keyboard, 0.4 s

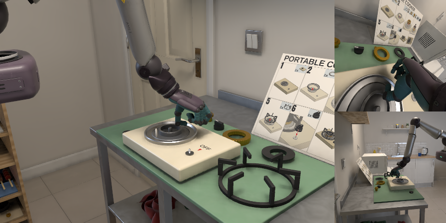R 64 393 931, 6 100 8, 99 -4 -15, 21, tips 17 20 106, 17 70 108, 6 44 74, -10 41 65, -21 40 59. Base. Camera 1337, -2 34 94, 100 5 0

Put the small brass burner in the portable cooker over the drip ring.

> r24 s1 i5 e7 l1 x4 thumb 0 4 0 little 0 -1 1
